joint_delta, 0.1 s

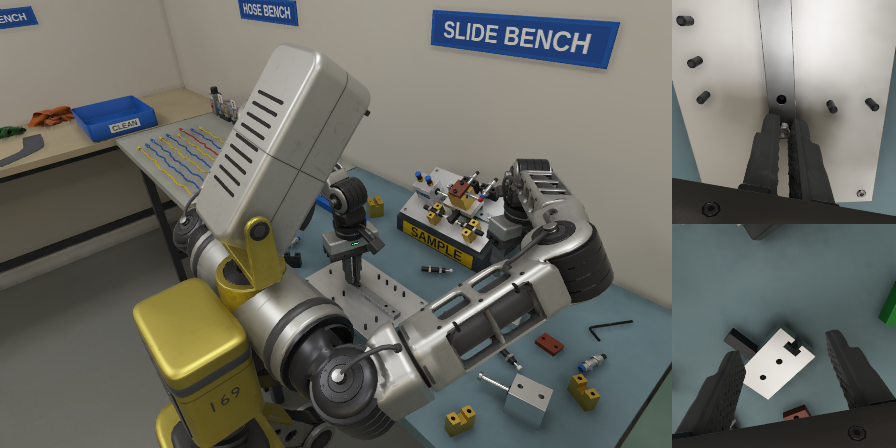R joints 115 21 -119 70 -61 82 -31, 540 -140 87, 0 0 -100, 95 -32 0, 62. L joints 121 33 -113 129 -73 70 162, 306 96 44, 0 0 -100, -96 28 0, 9. Torso joints 323. Base. Camera -136 -461 659, 49 67 -55, 78 -62 -6

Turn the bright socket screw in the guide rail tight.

L496501504500499504468492 B500500500
